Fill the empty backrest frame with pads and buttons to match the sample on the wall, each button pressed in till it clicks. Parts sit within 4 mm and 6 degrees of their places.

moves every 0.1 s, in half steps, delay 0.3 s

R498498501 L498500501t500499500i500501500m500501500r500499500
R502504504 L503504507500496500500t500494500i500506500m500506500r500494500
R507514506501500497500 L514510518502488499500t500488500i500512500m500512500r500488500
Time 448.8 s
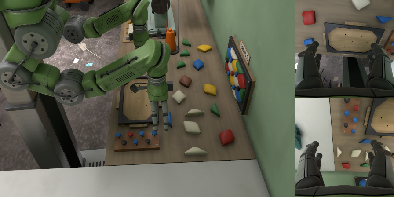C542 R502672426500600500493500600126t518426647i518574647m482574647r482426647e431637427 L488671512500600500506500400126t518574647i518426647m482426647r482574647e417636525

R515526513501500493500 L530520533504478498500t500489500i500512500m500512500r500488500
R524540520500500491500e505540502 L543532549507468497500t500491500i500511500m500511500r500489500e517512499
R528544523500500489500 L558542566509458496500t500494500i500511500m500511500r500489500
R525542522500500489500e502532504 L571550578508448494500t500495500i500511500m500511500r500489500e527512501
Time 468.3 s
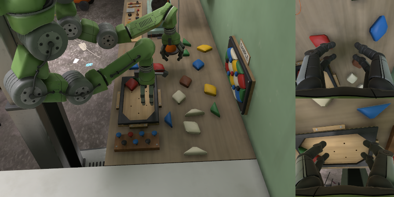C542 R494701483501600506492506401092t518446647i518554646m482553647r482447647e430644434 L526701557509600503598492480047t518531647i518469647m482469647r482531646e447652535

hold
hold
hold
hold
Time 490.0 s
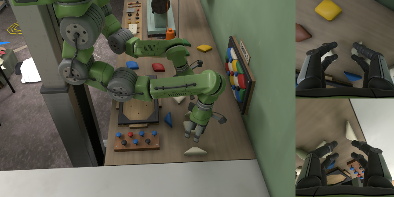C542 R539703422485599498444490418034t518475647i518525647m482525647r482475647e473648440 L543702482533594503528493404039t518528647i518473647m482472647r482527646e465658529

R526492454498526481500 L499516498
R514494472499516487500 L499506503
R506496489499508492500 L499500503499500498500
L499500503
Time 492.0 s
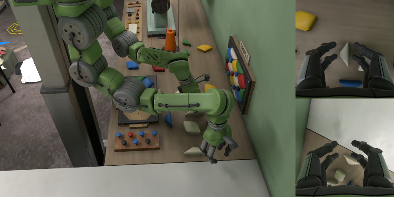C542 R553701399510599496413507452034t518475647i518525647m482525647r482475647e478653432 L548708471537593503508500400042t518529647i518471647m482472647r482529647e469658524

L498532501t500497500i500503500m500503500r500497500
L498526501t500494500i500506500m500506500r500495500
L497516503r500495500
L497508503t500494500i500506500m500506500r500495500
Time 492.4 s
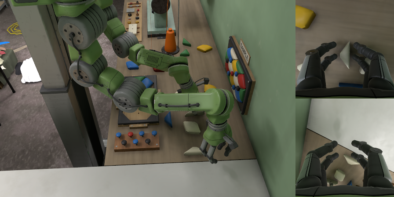C542 R553701399510599496413507452034t518475647i518525647m482525647r482475647e478653432 L547713472537593504509500400042t518529647i518471647m482472647r482529647e469659524

Lt500499500i500502500m500502500r500499500
L498500501t500495498i500507498m500507498r500493498
L498500501500498500500t500495498i500507497m500508497r500492497
Lt500494499i500507498m500509498r500491498
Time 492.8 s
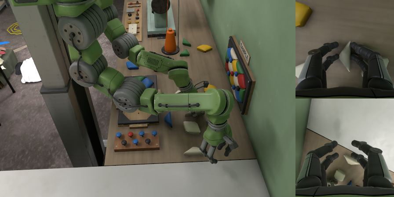C542 R553701399510599496413507452034t518475647i518525647m482525647r482475647e478653432 L547717472537593504509500400029t518522647i518477647m482478647r482524647e469660524

Lm500508498
L499496503t500499500
L499488503t500501500i500499500m500506498r500494498
L497474503t500504500i500496501m500502499r500497499
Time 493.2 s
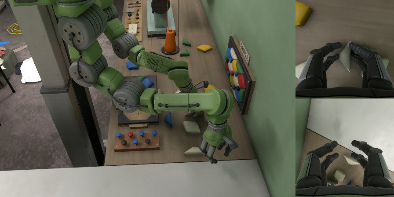C542 R553701399510599496413507452034t518475647i518525647m482525647r482475647e478653432 L547717472537593504510500400016t518516645i518484644m482479646r482522646e469660524

L495452504498498501500t500505501i500493502m500499500r500499500
L487434510498492501500t500504501
L462436532498470505500
L434450553496448511500m500501500
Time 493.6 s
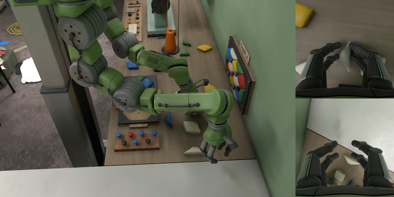C542 R553701399510599496413507452034t518475647i518525647m482525647r482475647e478653432 L547713472537593504510500401019t518518645i518483645m482478647r482523646e469659524

L421470563496436511500m500502500r500498500
L417490569498432510500
L417498569500430509500
L417500569502430505500
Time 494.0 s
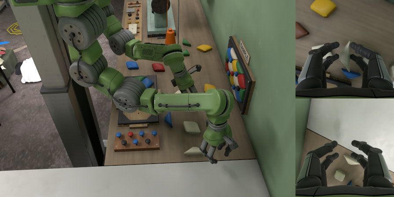C542 R553701399510599497413507452034t518475647i518525647m482525647r482475647e478653432 L537701480531595510536497407027t518521646i518478646m482477647r482523647e465657527

L416500568506430504500m500503499r500497499
L416502568508430503500
L417502569509432500500
L419504569511434500500
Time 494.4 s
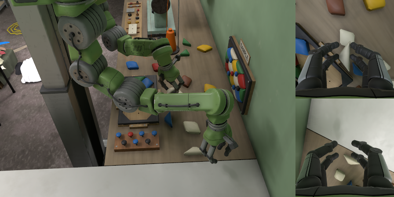C542 R553701399510599496413507452034t518475647i518525647m482525647r482475647e478653432 L519700496519596521578499437027t518521646i518478646m482477647r482523647e456657536

L429510557513442499500m500503499
Re500502500 L445518544510456498500r500497499e477474528
L466524528506472499500
L484524514504488500500
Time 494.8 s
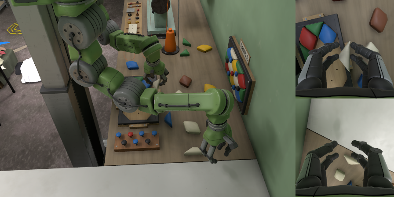C542 R553701399510599496413507452034t518475647i518525647m482525647r482475647e478653432 L501701510506594533598500482027t518521646i518478646m482478647r482522647e447654546

L493516505503496501500m500504499
L496508502
Lr500496499
hold
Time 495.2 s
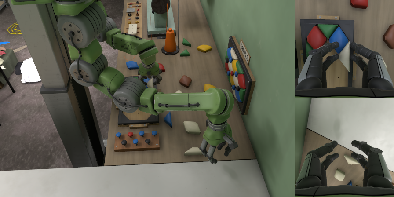C542 R553701399510599496413507452034t518475647i518525647m482525647r482475647e478653432 L495705515501593537600500499027t518521646i518478646m482478647r482522647e444652550

hold
L500508500501502497500
L501516497
L501520497
L498520501t500504500i500497500m500501499r500499499
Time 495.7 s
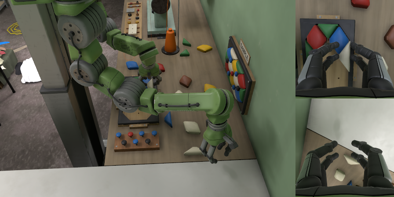C542 R553701399510599496413507452034t518475647i518525647m482525647r482475647e478653432 L495706515500593538600500499027t518521646i518478646m482478647r482522647e444652550

L495512504m500500499r500500499
L494504507i500497500
L495502504m500500499r500500499
Lm500499500r500501500
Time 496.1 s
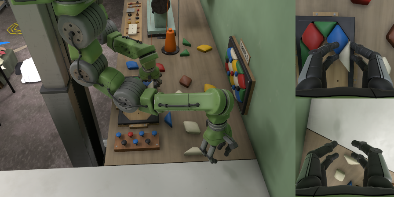C542 R553701399510599496413507452034t518475647i518525647m482525647r482475647e478653432 L495710515501592538600499499028t518522646i518478646m482478647r482522647e444655549

L498502501
Lm500498501
Lr500501500
L498500501m500498501
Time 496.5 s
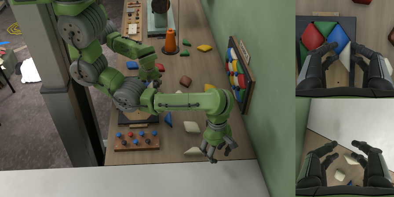C542 R553701399510599496413507452034t518475647i518525647m482525647r482475647e478653432 L494711515501592538600499498034t518525646i518475647m482477645r482524646e443656550

Lm500498501
hold
hold
L498482501r500500501
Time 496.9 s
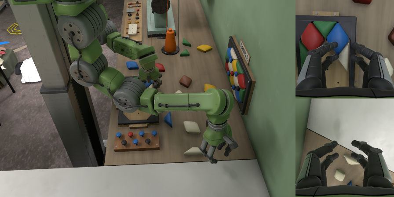C542 R553701399510599496413507452034t518475647i518525647m482525647r482475647e478653432 L495711515501592538600499499034t518525646i518475647m482476646r482525646e444656550

L503466497499500498500t500503500i500497500m500497500r500503501
L516460478496494495500t500509500i500491500m500492499r500509500
L529462452490486493500t500514500i500486500m500486500r500514500
L546474427485478491500t500517500i500483500m500483500r500517500
L560488408483474490500i500487500r500513500
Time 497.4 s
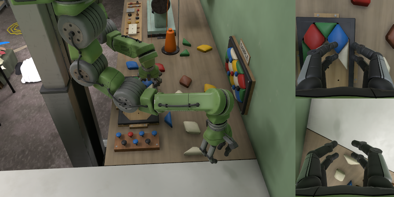C542 R553701399510599496413507452034t518475647i518525647m482525647r482475647e478653432 L495708515502593538600499499035t518526646i518475647m482474647r482525647e444654550

L565496399480472489500
L567498398477470488500
L565498399475470489500
L565500399476470491500
